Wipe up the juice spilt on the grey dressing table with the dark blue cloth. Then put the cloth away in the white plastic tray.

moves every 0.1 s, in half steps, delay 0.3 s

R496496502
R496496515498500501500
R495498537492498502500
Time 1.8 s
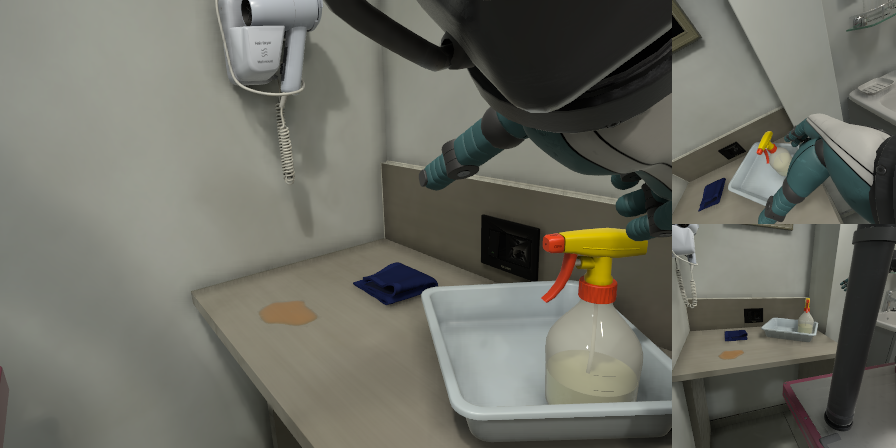C516 R527516320486557581599515507096t515488623i521606624m504606625r487607622e442415276

R495498564488498503500
R492496587485498505500
R490494597484498503500
R491494604485500500500
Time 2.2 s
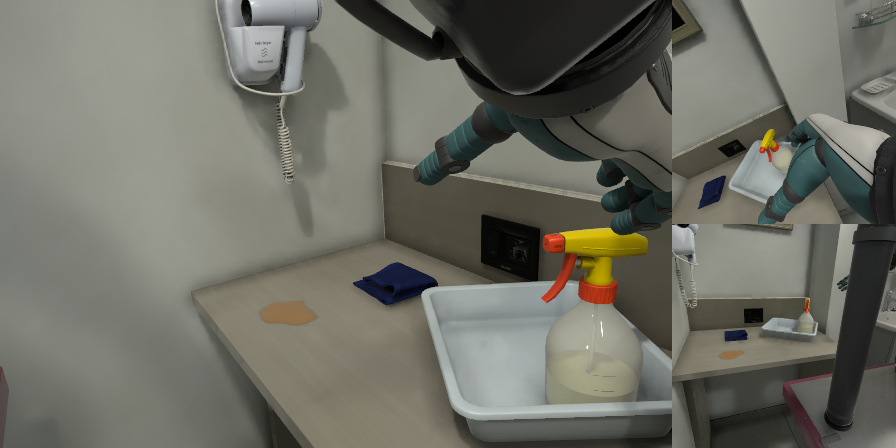C516 R526516327484560578598517507096t515488623i521606624m504606625r487607622e441415277

R489496604484502499500
R487496605486504498500
R488498603488508497500
R492502605488510497500
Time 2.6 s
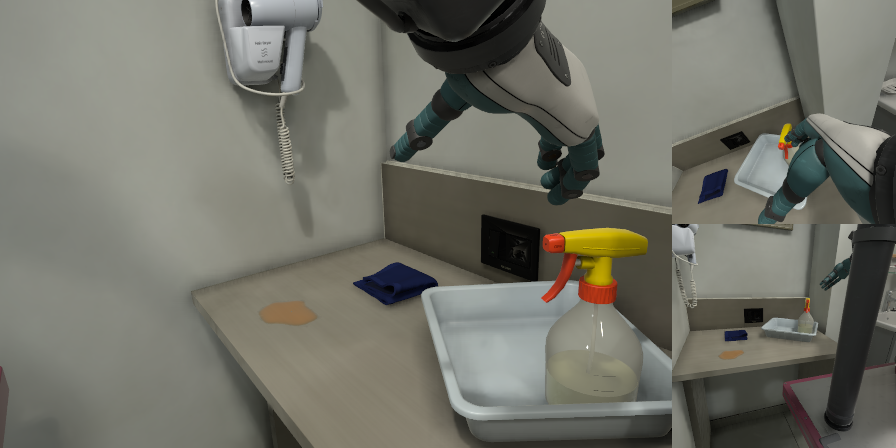C516 R525516352483570569598519505096t515488623i521606624m504606625r487607622e440415281

R494502582491508495500
R494502554494506496500
R495502531e502504528
R497502526499502498500e492504535
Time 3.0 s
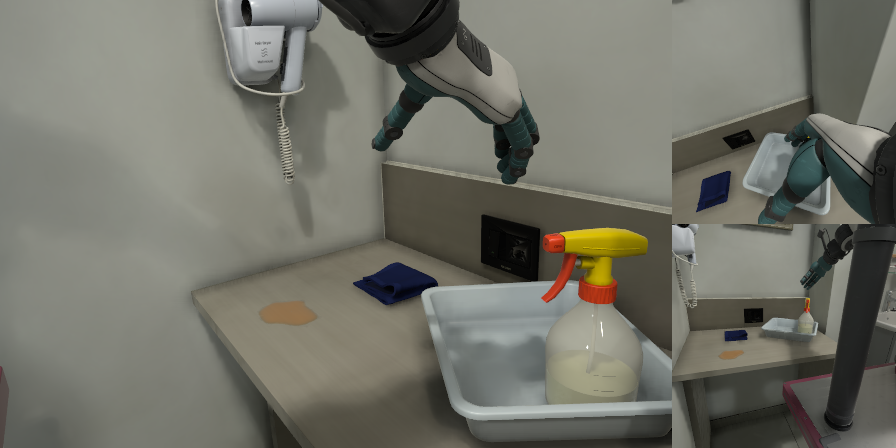C516 R523518371489576564599517497096t515488623i521606624m504606625r487607622e445416287

R495502527499502498500e489504538
R496502524498504496500e488504536
R497502526497504497500e488506536
R496504529497504497500e489506538
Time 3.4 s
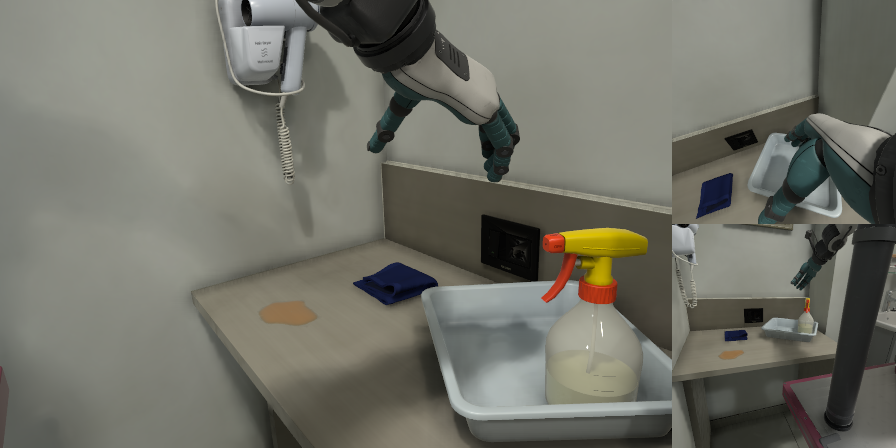C516 R523519377491577563599516495096t515488623i521606624m504606625r487607622e444417294

R495508537497506497500e483510554
R494512545497506497500e478516567
R492512550496506495500e478518567
R493516552496508495500e477522570
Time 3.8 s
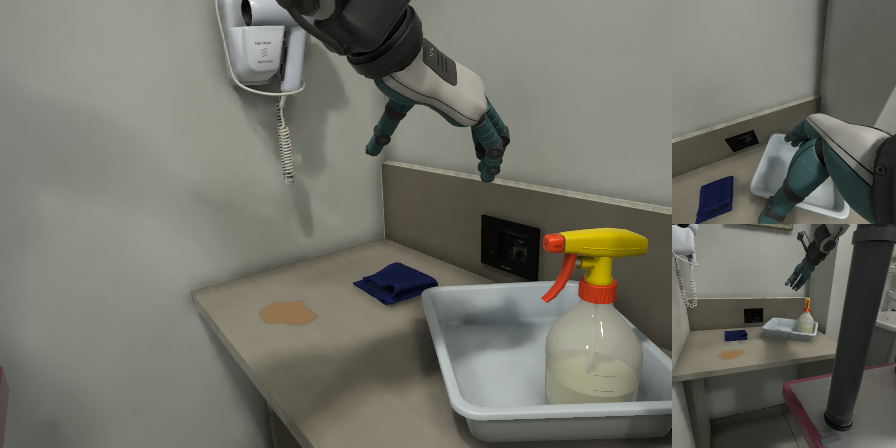C516 R523521383494579562599514491096t515488623i521606624m504606625r487607622e441418303

R494528567495512494500e470534593
R490542582494514492500e462550613
R486552588493516490500e459562616
R485556582493516490500e462566608
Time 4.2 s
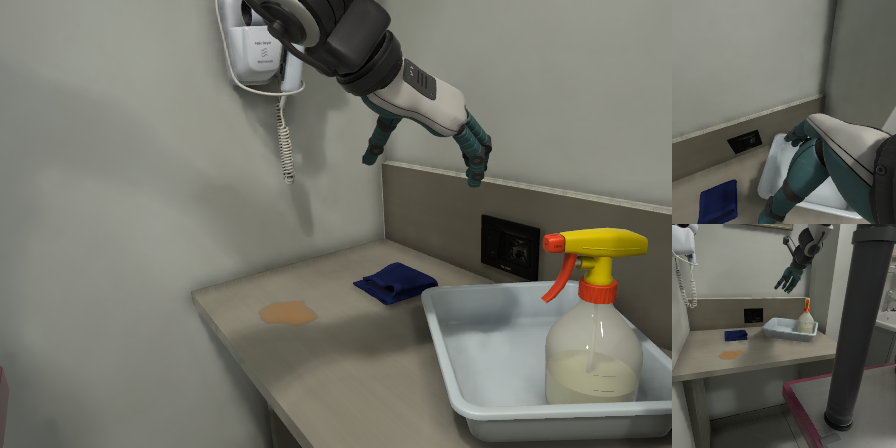C516 R522528397502581558598509483096t515488623i521606624m504606625r487607622e436424319

R481562577495516489500e458574603
R477568575497514488500e455580598
R475564565497514488500e465576582
R477560555497512488500e479568565
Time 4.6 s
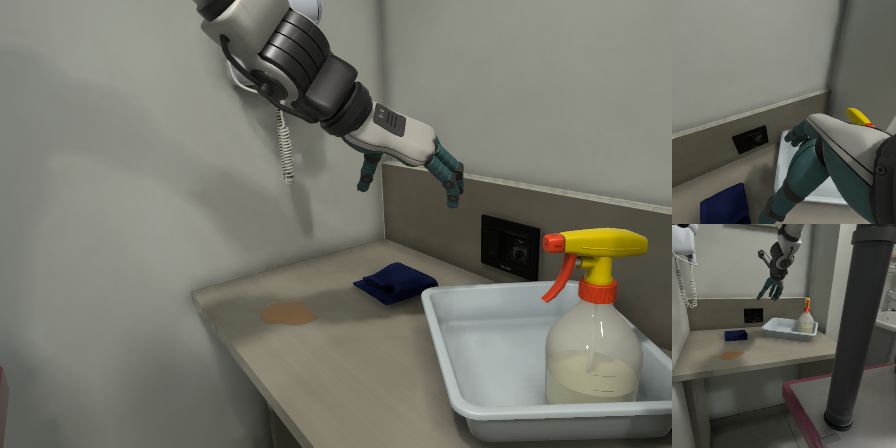C516 R520539413514583554596502472096t515488623i521606624m504606625r487607622e428438343

R479550541498510490500e485556549
R486530526498506492500e487538533
R491512513
R496502502
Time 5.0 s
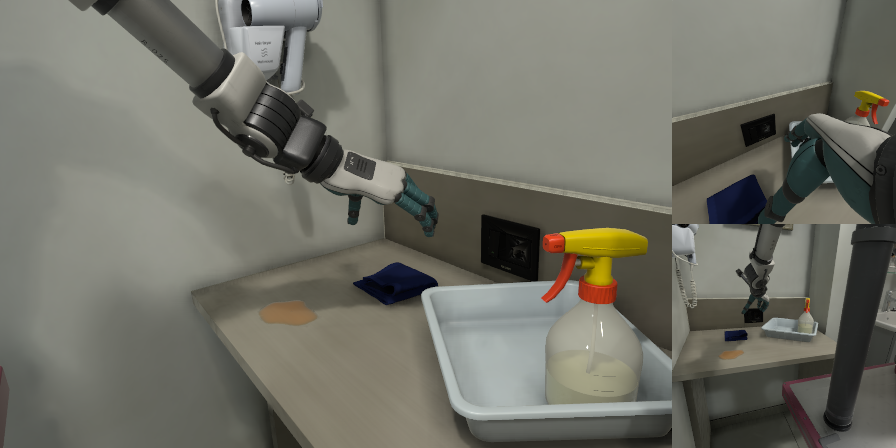C516 R516553426525583550593494464096t515488623i521606624m504606625r487607622e422452358

hold
hold
hold
R499496498
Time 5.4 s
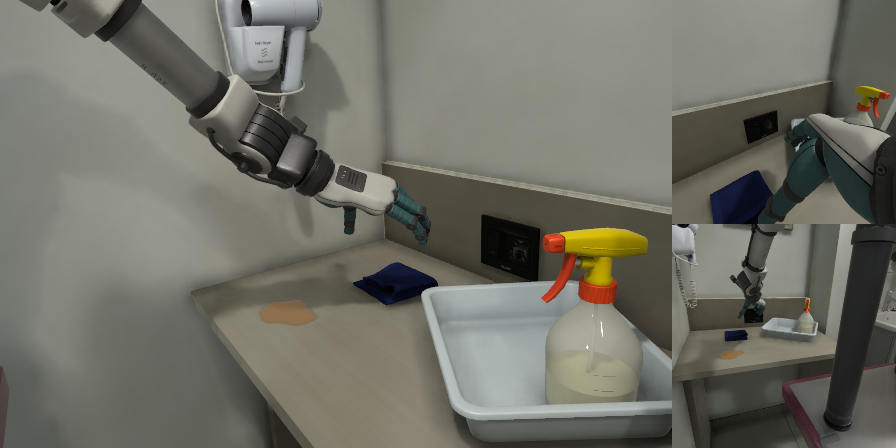C516 R515555427527583549593492463096t515488623i521606624m504606625r487607622e421455360

R499494498
R498492496
hold
hold
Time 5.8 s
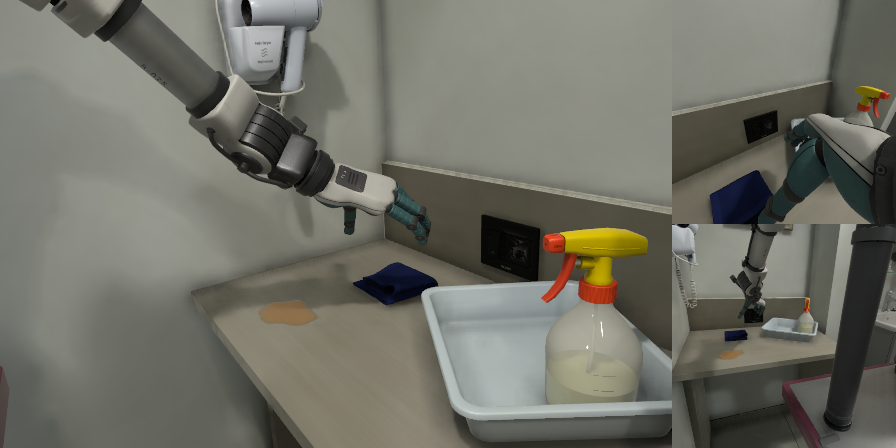C516 R515555427527583549593492463096t515488623i521606624m504606625r487607622e421455360

hold
R505510515499498498500t500510501i500490501m500490500r500490500
R509524533498496496500t500507502i500496501m500498500r500494500
R514538549498492496500t500502501i500496501m500497500r500497500
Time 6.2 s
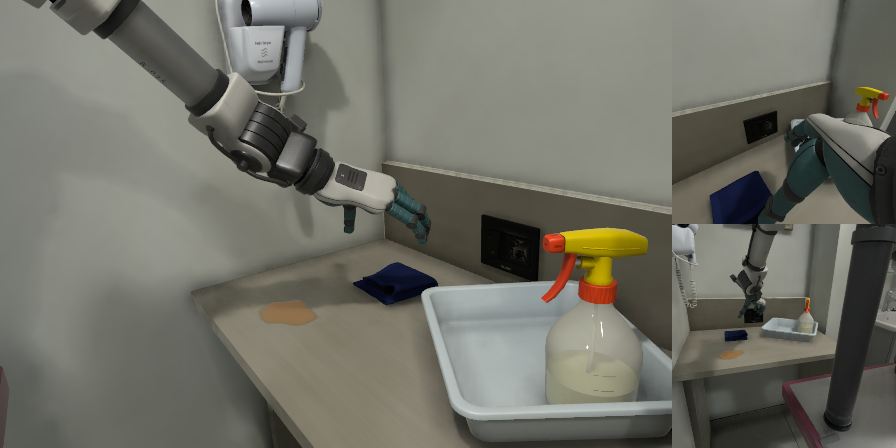C516 R515555428527583549593492463096t515488623i521605624m504606625r487606622e421454359

R516546559497490495500t500505501i500498500m500499500r500497500
R517550560497490495500t500518502i500490502m500493501
R516552559499490494500t500503500i500497500m500495500
R514552544500492496500i500500499e506572537
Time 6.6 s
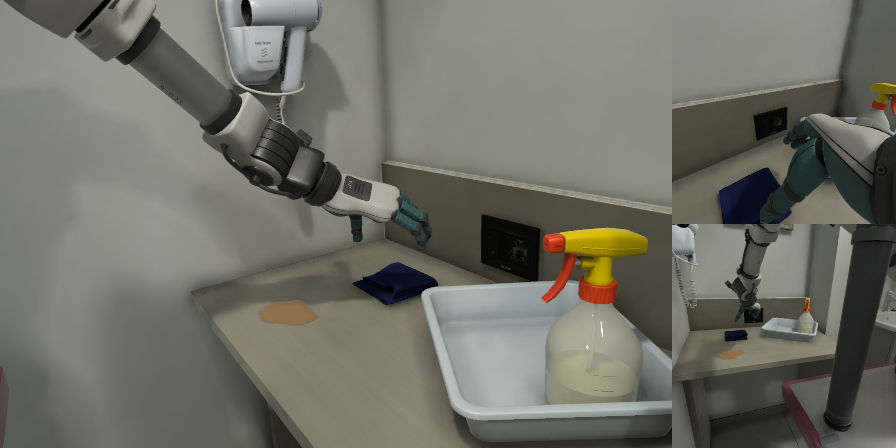C516 R518564439527583549594488469088t515496625i521597626m504600625r488599622e425464366

R507550530498494496500i500504499m500501499
R504546518t500507501i500496501m500496500
R502542510t500500499i500501500m500499500
R502536504t500505500i500496500m500498500
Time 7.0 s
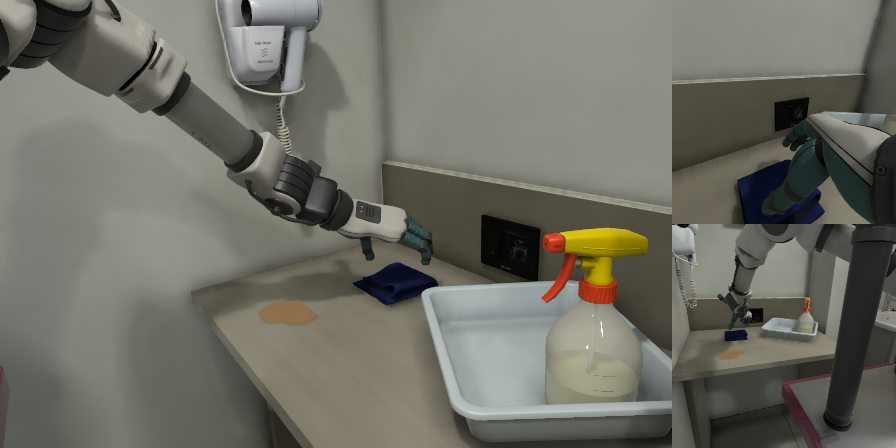C516 R521575448527583549595485474083t515498625i521596626m504596625r488597622e427479374

R500526500502498499500t500510500i500493500m500497500r500494500
R499512498t500496499i500502499m500502500r500499500
Rt500493499r500501500
R499502498t499489498m500503500
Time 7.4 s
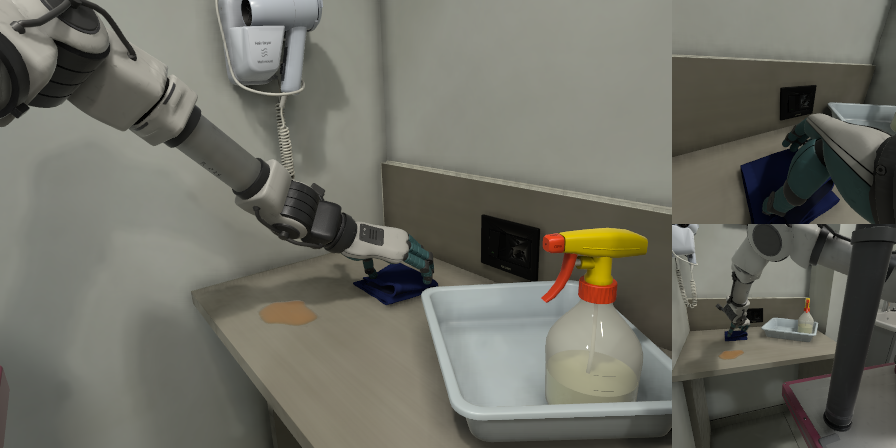C516 R521584449527582550596484475071t516506625i521590626m504593625r488595622e427486377

Rt498491499i500502500
Rr499501500
R497500499t497494499
hold
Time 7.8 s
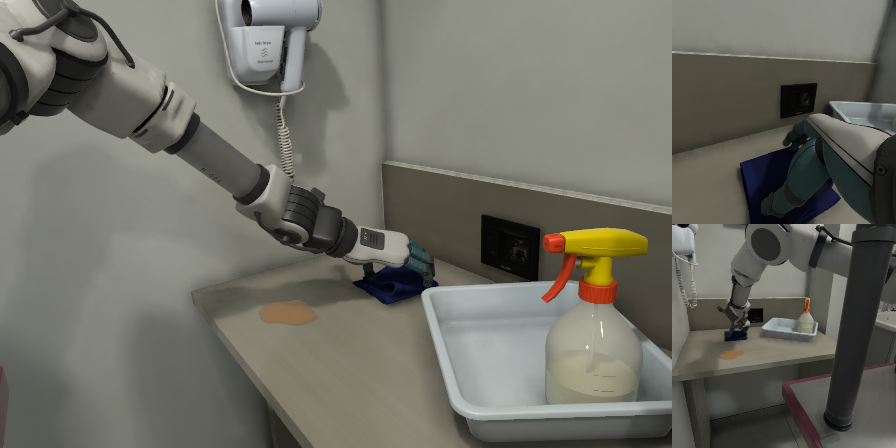C516 R521584449527582550596484475083t517498624i521596625m504596625r488596622e427487377

Rt497496499
Rt496497499r499501500
hold
Rt498504500i500495500m500495500r500495500
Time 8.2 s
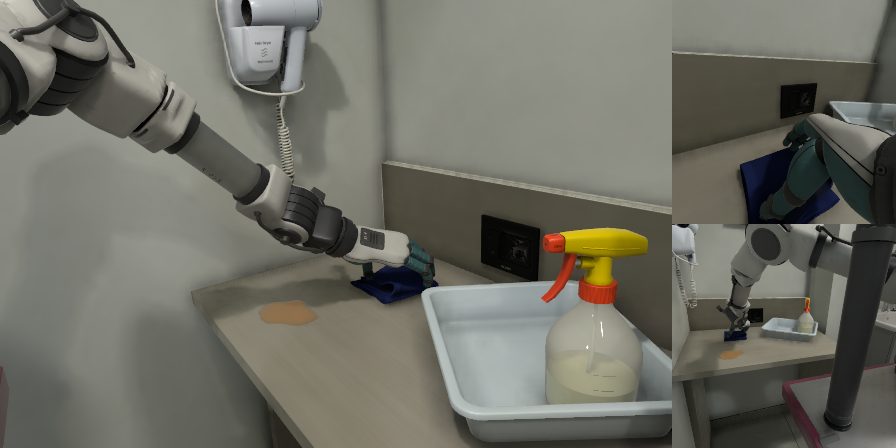C516 R521584449527582550596484475085t516496624i521596625m504596625r488596622e427487377

R497502499t499505500
R497502499499498498500t499505500i500495500m500495500r500495500
R499502498t499506500i500495500m500495500r500494500
R499502498499498498500t498506500i500495500m500495500
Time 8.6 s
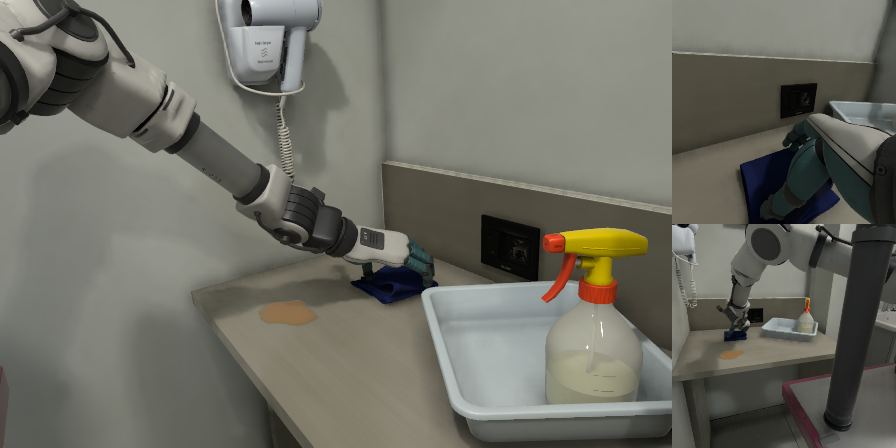C516 R521584449527582550596484475078t516499624i521592625m504592625r488594621e427487377

Rt498506500i500495500m500495500r499494500
R499500498499498498500t498506500i500495500m500495500r499494500
Rt498506500i500495500m500495500
R497502497499498498500t498506500i500495500m500495500r500494501
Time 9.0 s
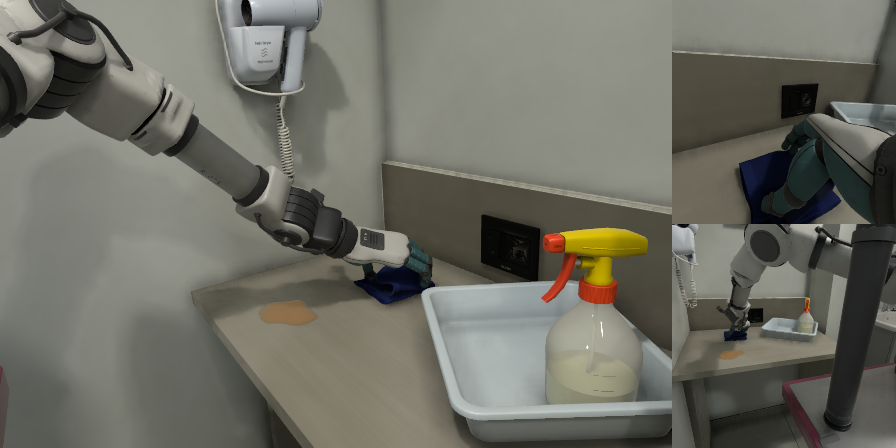C516 R521584449527582550596483476069t517503624i521586625m504588625r488590621e426488377

Rt498506500i500495500m500495500r500494501
R497500499500498500500t498505500i500495500m500495500
R499500498500498500500t497505500i500495500m500495500r499495500
R499500498499498498500t498505500i500495500m500495500r499495500
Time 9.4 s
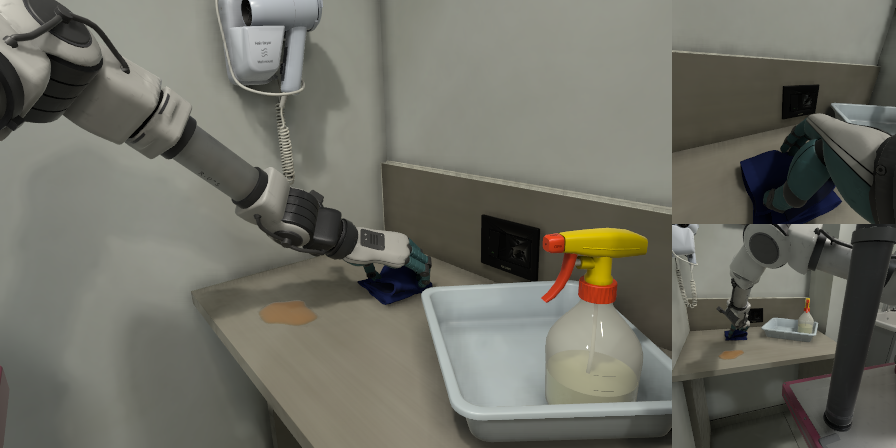C516 R521584449527582550596482478058t518509624i521580625m504583626r488586622e425489378

R499500498499498498500t498505500i500495500m500494500r499495500
Rt499504500i500495500m500494500r500495500
R497500497500498500500t499504500i500495500m500494500r500495500
Rt499504500i500495500m500494499r500495500
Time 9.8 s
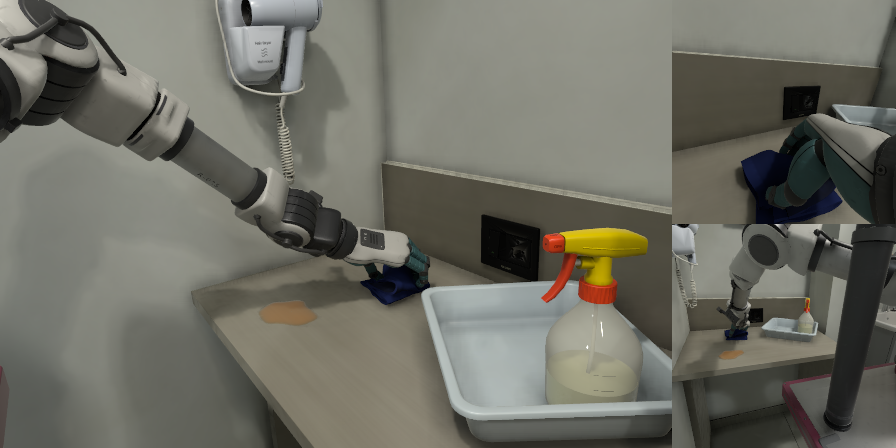C516 R522584449527582550596481479047t516514624i521574625m504578626r488582622e423489378

R497500499499498498500t499504500i500495500m500494499r499495500
R499500498499498498500t499504500i500494500m500494500r499495500
R497500499500498500500t499505500i500494500m500495500r499495500
R497500499500498500500i500494500m500494500r500495500
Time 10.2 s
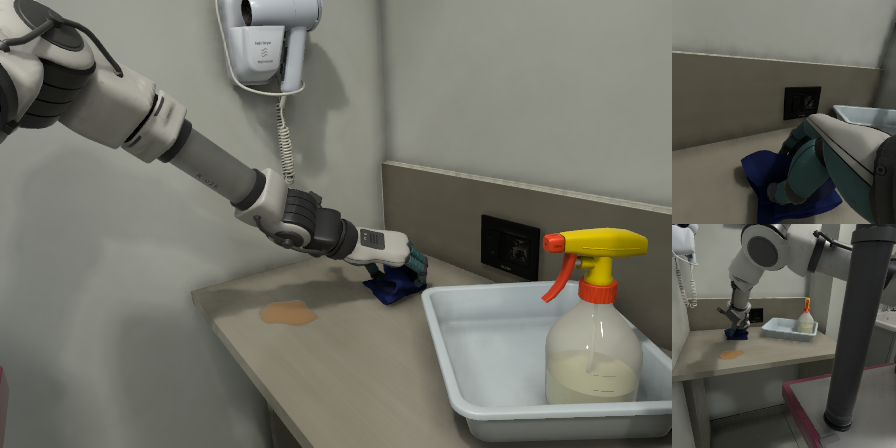C516 R521584449528582550596479481036t516518624i521567626m504571625r488577622e422490378

R499498498500498500500t499505500i500494500m500494500r500495500
R499498498500498500500t499505500i500494500m500494500r500495500
R497500499500498500500t499506500i500493500m500493499r500495500
R497500499500498500500t499506500i500493499m500493499r500495500
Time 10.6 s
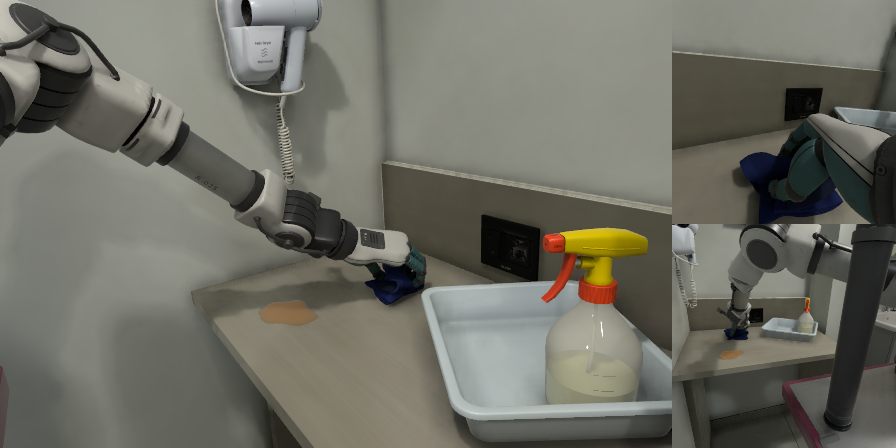C516 R521584449527582550596479482027t516521625i521561626m504566626r488573622e421491378

R497498499500498500500t499507499i500492499m500493499r499495500
R497498497500498500500t499508499i500492499m500493499r499495500
R497498497499498498500t499504499i500492499m500493499r499495500
R497500499i500492498m500493499r500495500
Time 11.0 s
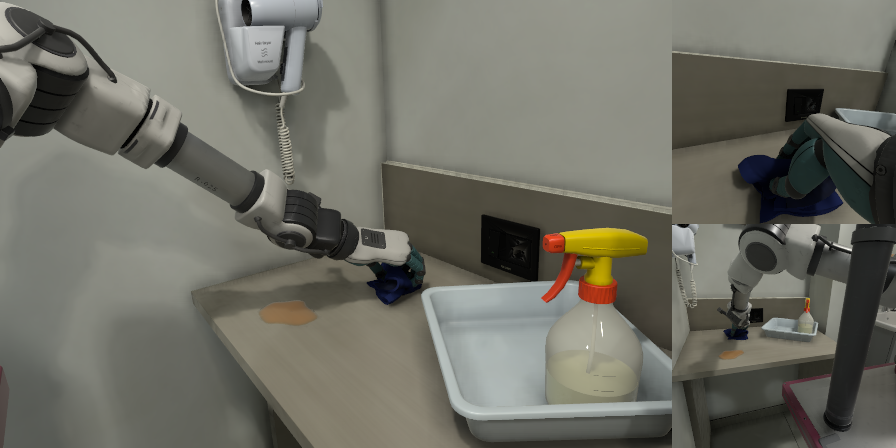C516 R522583449527582550596478484019t516524625i521556626m504561626r488568622e420492378

Ri500496499m500493499r500495500
Ri499497499m500493499r500495500
Rm500492498r500495500
Rt499506499i499496499m500497498r500492500
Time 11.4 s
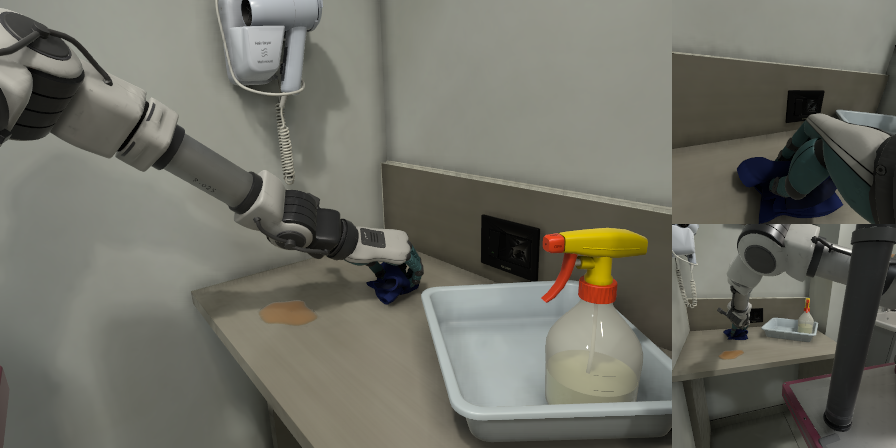C516 R522583449528582549596477485016t516523625i522552626m504556627r488562622e419493378

Rt500518496i499489496m500494497r500486500
Rt502530491i498483493m501491495r500491498
Rt503537486i498479490m501489494r501493497
Rm501489495r501493497
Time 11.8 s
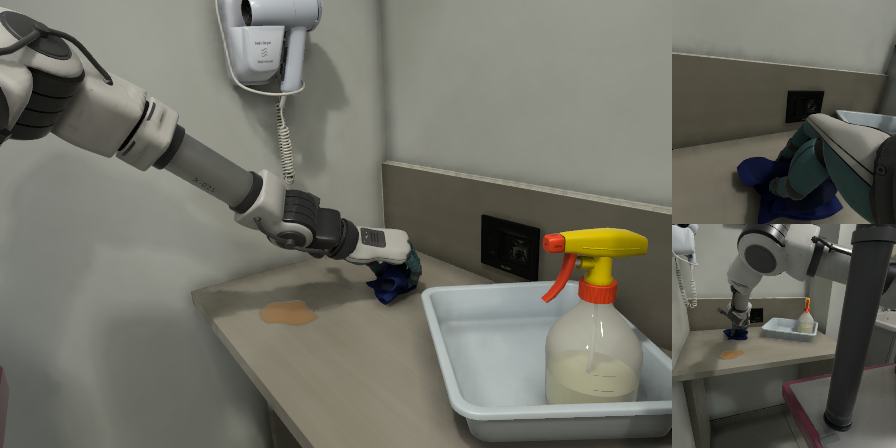C516 R522583449528582549596477485012t516524625i521550625m504553626r487555623e419493378

Rt502536487i494483492r501496498
Rt503535487i496480490m501489495
Rt503536486
R495494498501500502500m501488494r500497499
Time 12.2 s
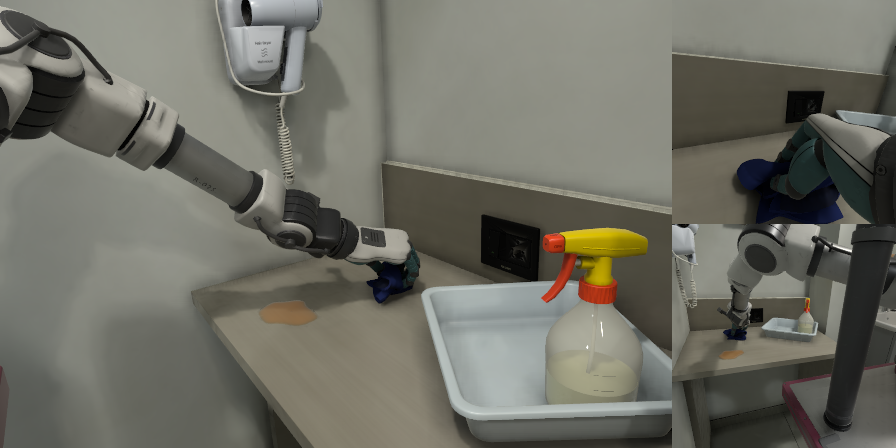C516 R522583449528582549596477485009t516527625i521550625m504552626r488552621e419492378

R490476498502504504500t503536486r500498499
R487454495504506505500e517444483
R483432492505510506500r500498499e519424474
R474426488503510507500t503536486e520416467
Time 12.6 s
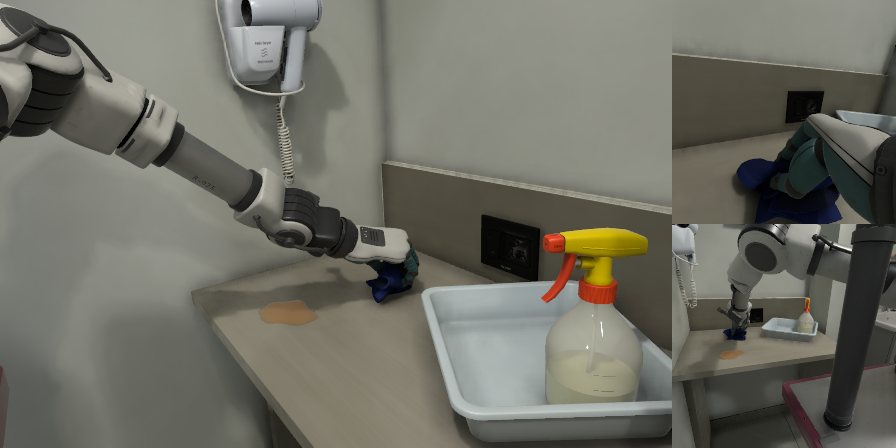C516 R520580449527582550596479483009t516527625i522550626m506552626r488551621e420489378

R462424485503510507500e512412459
R446436479502508508500e502418457
R426450473502506508500m499487494e492422455
R412470466502504508500e492430455
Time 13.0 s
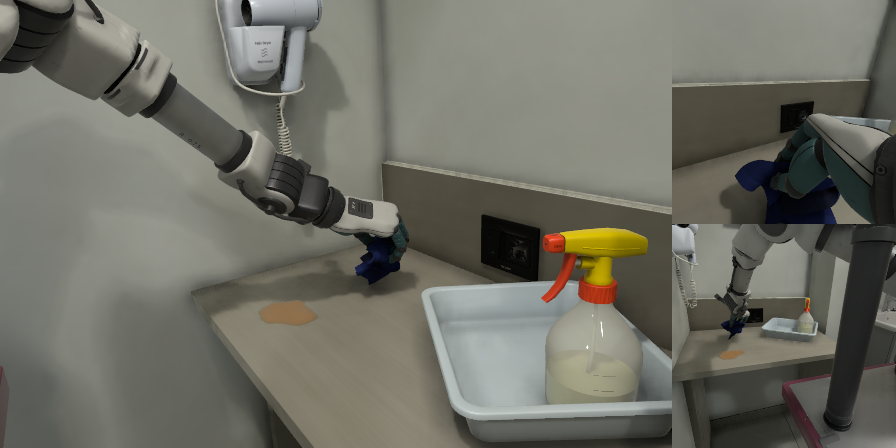C516 R515567447527582550596483476009t516527625i523550626m506552626r487551620e423472371

R404490465501502506500e497442460
R402500464499498507500t503537486e505450463
R406504464e513456465
R417504468500498504500e518466472
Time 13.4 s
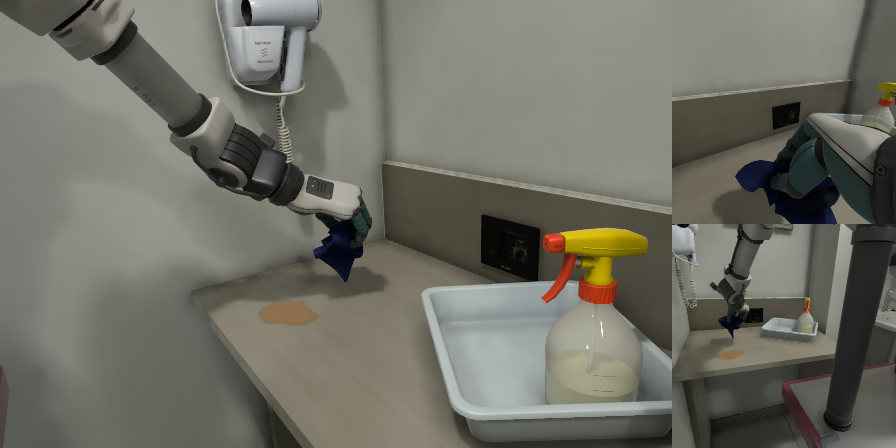C516 R497560441524583550596489473008t515527625i522550625m504552626r487550620e421457361

R436502477t504537485m501487493e511478482
R463500486499500503500m501486493
R484498494
hold
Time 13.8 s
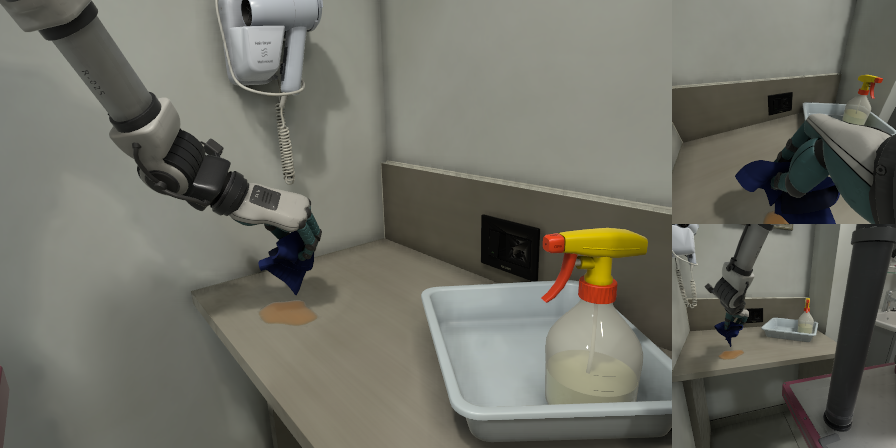C516 R478561434521584550596492474008t516527625i522550625m507552626r487550620e423449355

Rt504538485
Rm504487494
hold
hold
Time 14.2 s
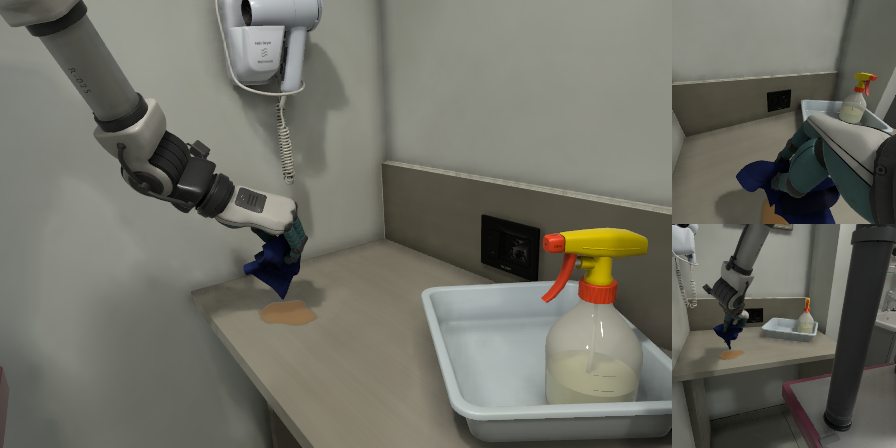C516 R477562434520584550596492474008t515527625i522550625m501551626r487550620e422449354

hold
hold
hold
hold
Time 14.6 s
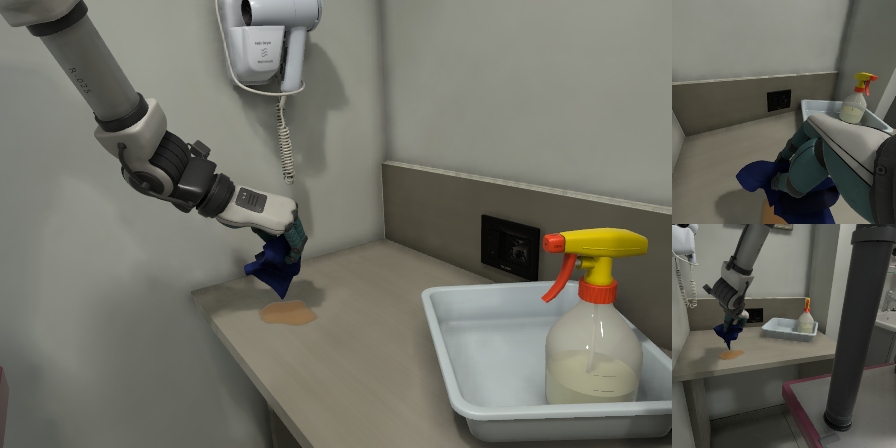C516 R477562434520584550596492474008t515527625i522549625m501550627r487550620e422449354

hold
hold
hold
hold
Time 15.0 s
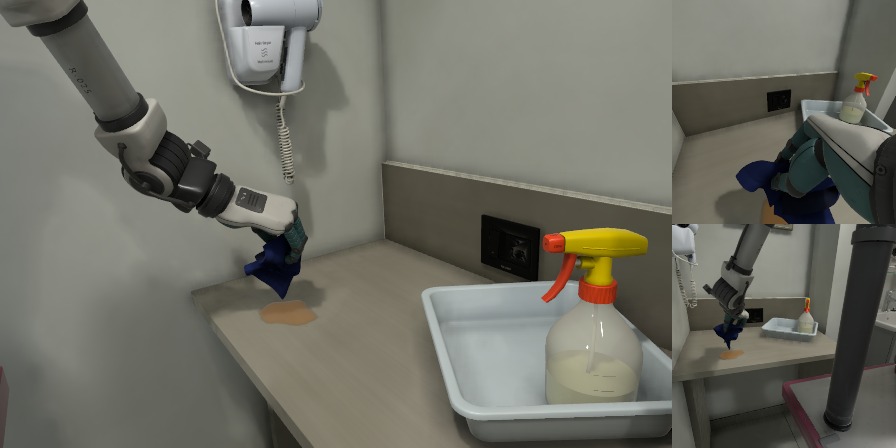C516 R477562434520584550596492474008t515527625i522549625m501550627r487550620e422449354

hold
hold
hold
hold
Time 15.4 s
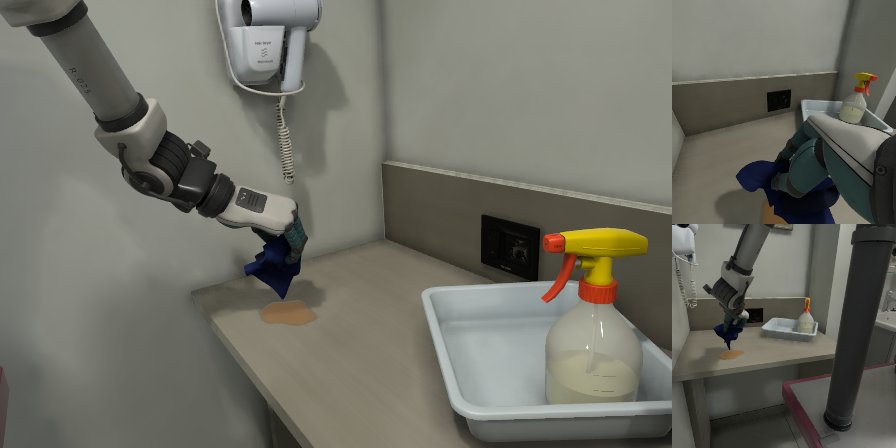C516 R477562434520584550596492474008t515527625i522549625m501550627r487550620e422449354

hold
hold
R499522498
R499548498
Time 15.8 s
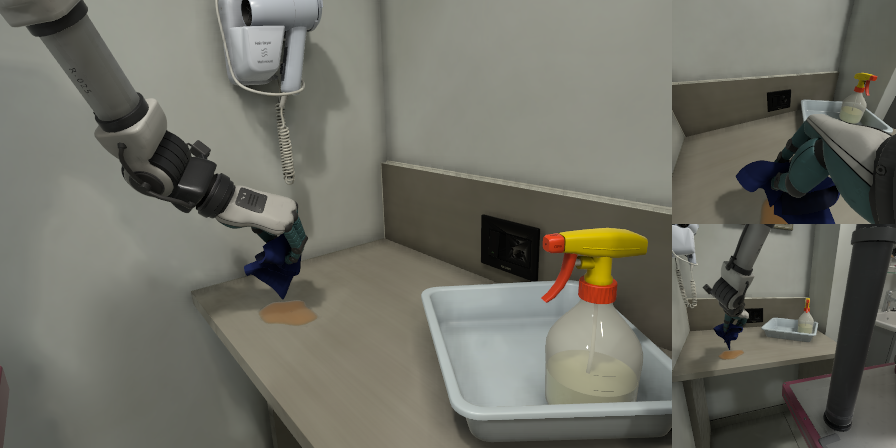C516 R477562434520584550596492474008t515527625i522549625m501550627r487550620e422449354

R499568498
R499574498
R499568498
R497550499
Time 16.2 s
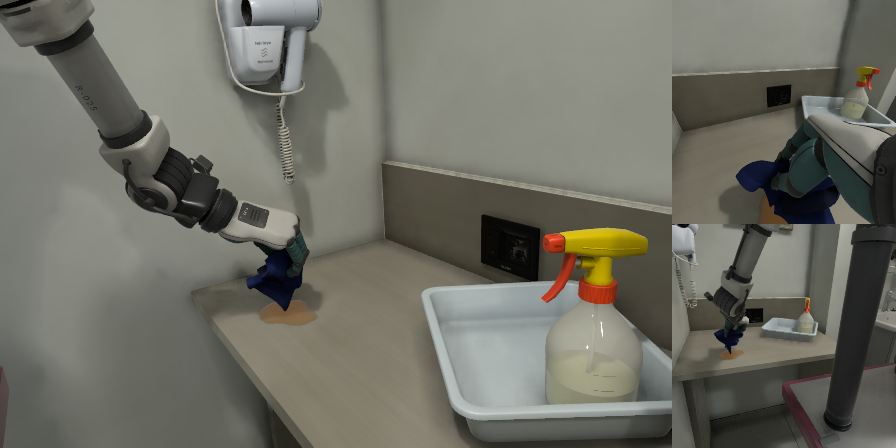C516 R477571434520584550596492474008t515527625i522549625m501550627r487550620e422454359

R491526500
R485508500e502506504
R482502504e510500502
R483502510e514502502
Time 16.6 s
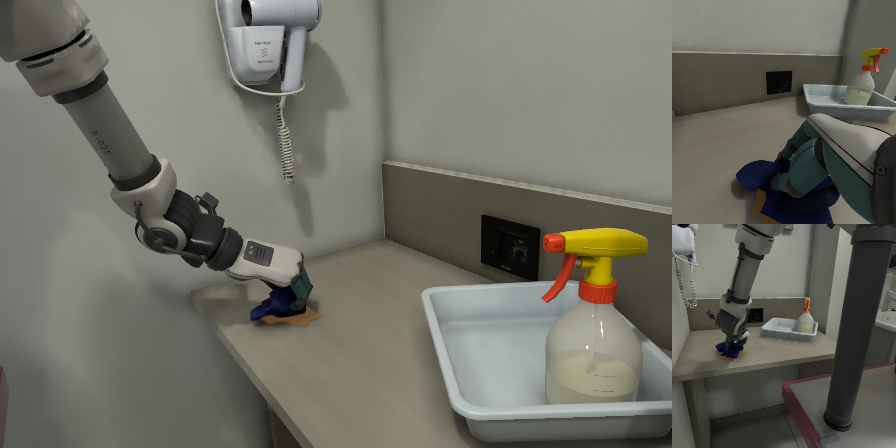C516 R477582434521584550596492474008t515527625i522550625m502550627r488550620e420463365

R487502515
R493502519
R500502520
R510500517
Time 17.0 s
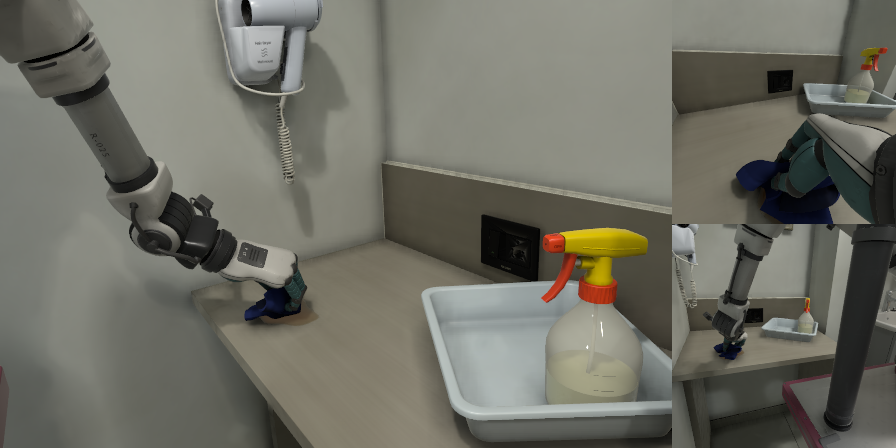C516 R474582436521584550596492474008t515527625i522550625m502550627r488550620e423463365

R519500513
R527502505
R526500494
R526500486
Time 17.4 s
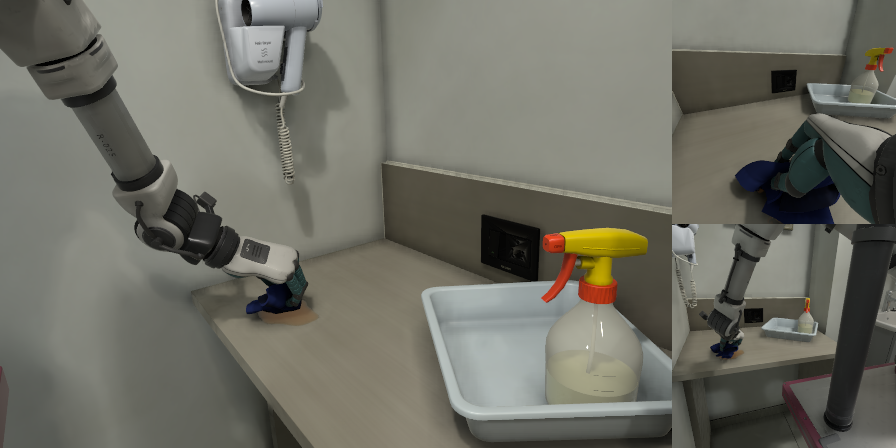C516 R476582439520585550596492474008t515527625i522550625m502550627r488549619e425464366

R522500476
R514498469
R503498468
R490500469
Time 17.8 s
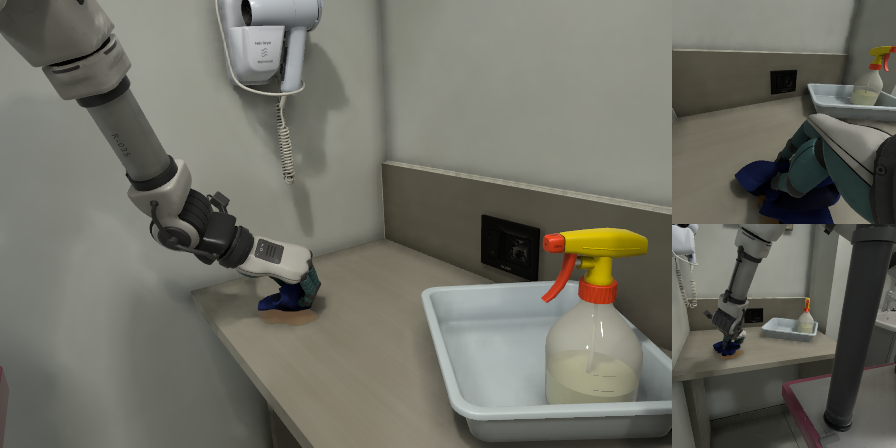C516 R482583436520584550596492474008t515527625i522550625m502550627r488548619e427464366

R477500473
R467498480
R459500493
R458500504
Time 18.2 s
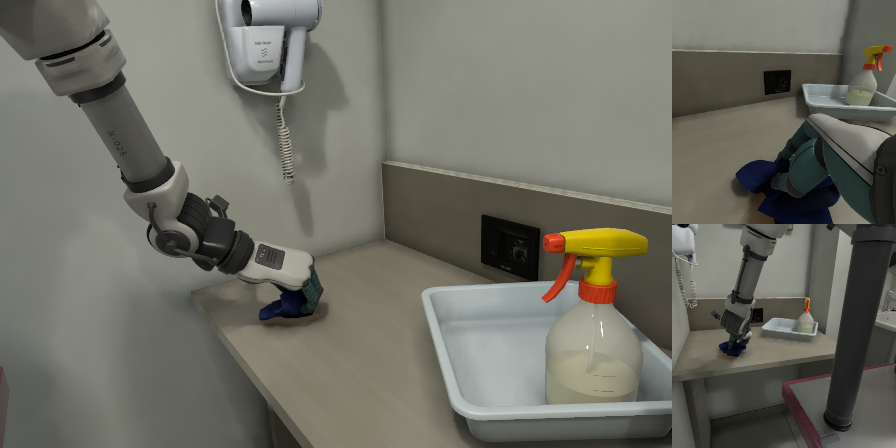C516 R480583431520584550596492474008t515527625i522550625m502550627r488549620e425461365

R458500519
R464500532
R479500541
R495500542
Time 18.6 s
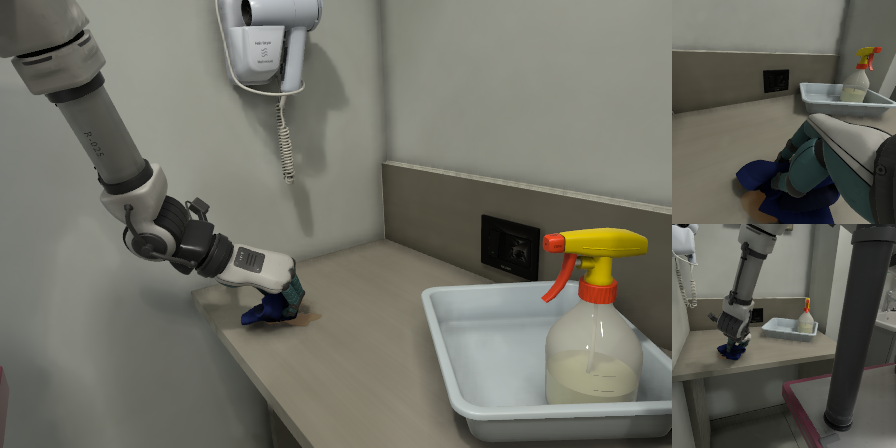C516 R471583433520584550596492474008t515527625i522550625m502550627r488550620e422461364

R512498541
R530498537e515520513
R548500522
R555498505
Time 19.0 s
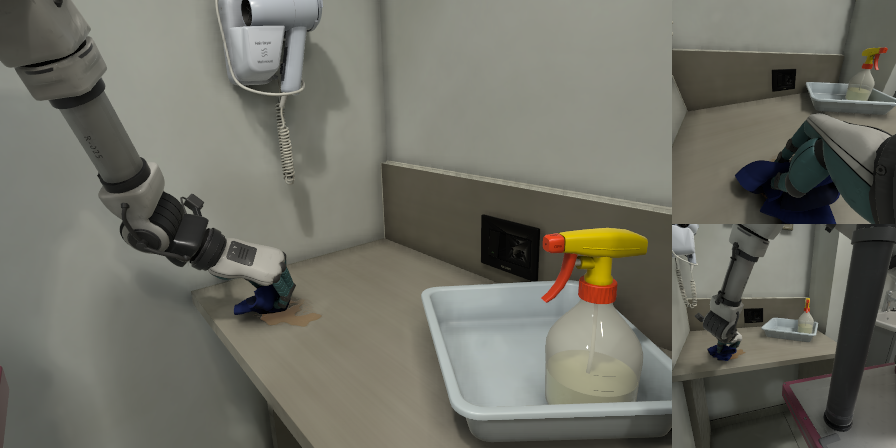C516 R472583442520584550596492474008t515527625i522550625m502550627r488549620e423465367

R558498486
R554498468
R542498452
R524498443
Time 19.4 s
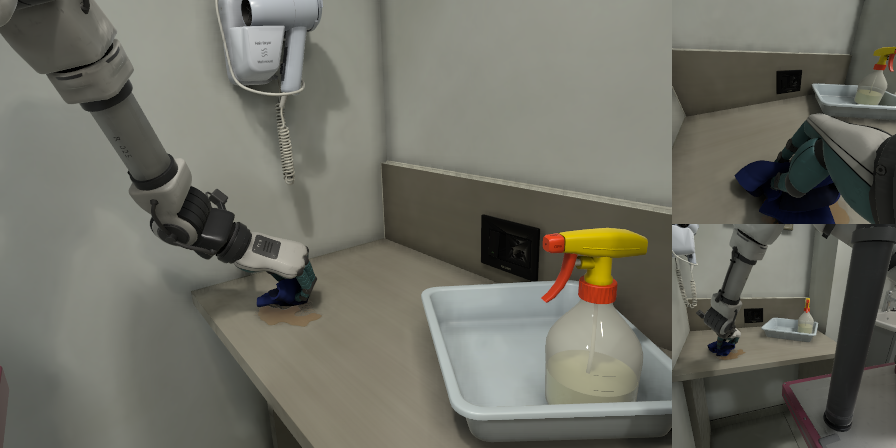C516 R482583443520584550596492474007t515527625i522550625m502550627r488548619e428466368

R502498437500500500500
R477500440
R454500453
R437498470
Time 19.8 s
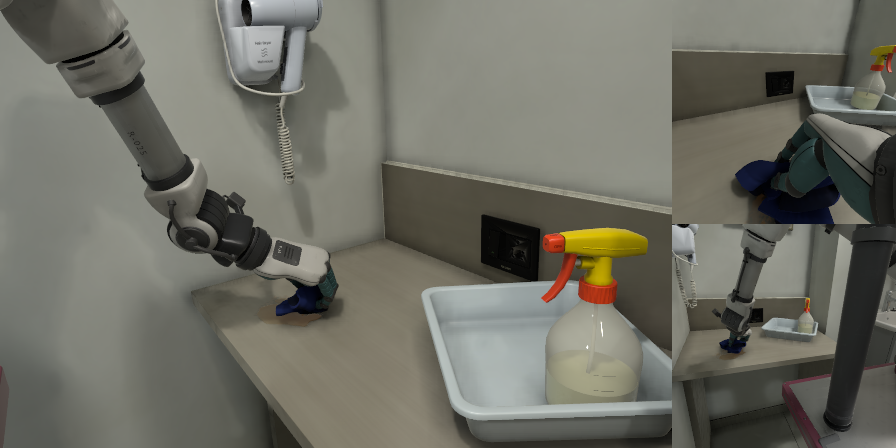C516 R487583432520584550596493475008t515527625i522550625m502550627r488549620e429462365

R425498491
R423500514
R432500538e495512509
R445500557
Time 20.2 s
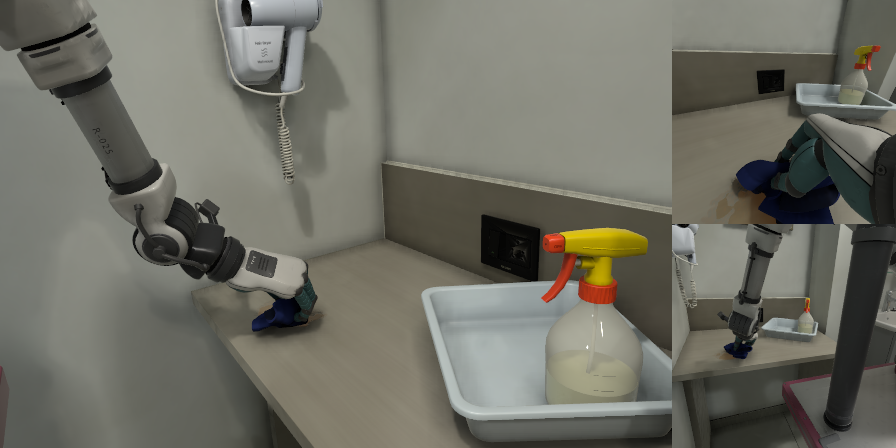C516 R475583425520584550596492475008t515527625i522550625m502550627r488550620e422459363

R473500570
R494500578
R528500569
R555498556
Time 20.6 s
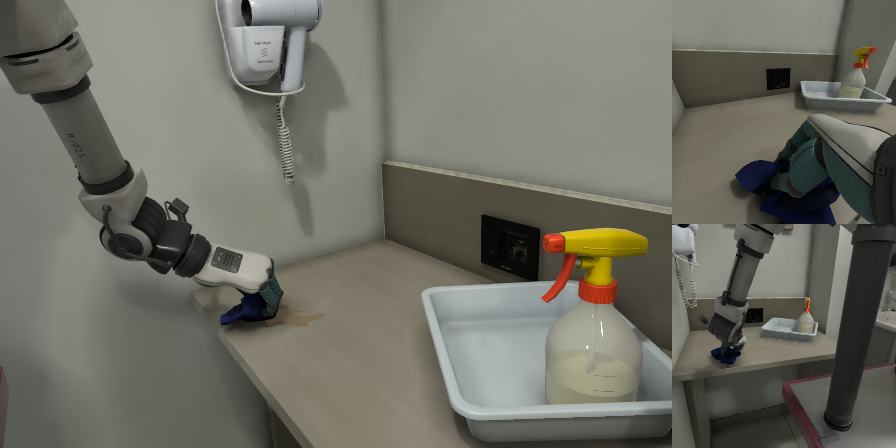C516 R465583437520584550596492474008t515527625i522550625m502550627r488549620e422463365

R578498530
R588498505
R587498473
R579498448
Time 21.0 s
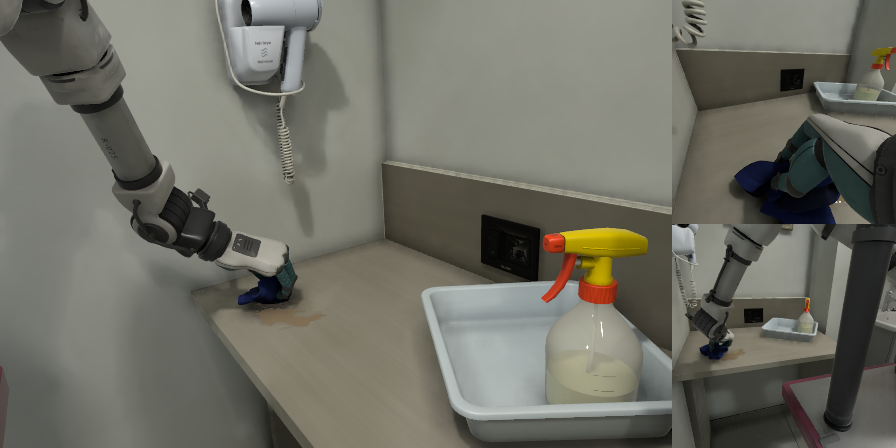C516 R475583448520585550596493475007t515527625i522550625m502550627r488548619e429468369

R553498429
R527498417
R493498417e479470483
R465500424
